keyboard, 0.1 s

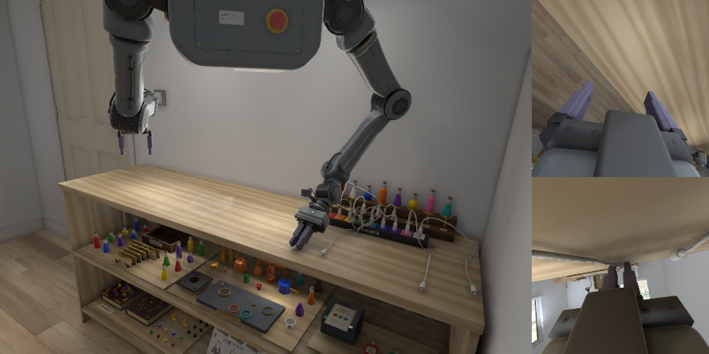R 108 460 878, -53 57 -62, 76 0 -65, 14. L -510 273 1263, 0 100 0, 98 0 21, 94. Base. Camera 479, 1 28 96, 100 -3 0

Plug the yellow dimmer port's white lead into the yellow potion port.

R> x14
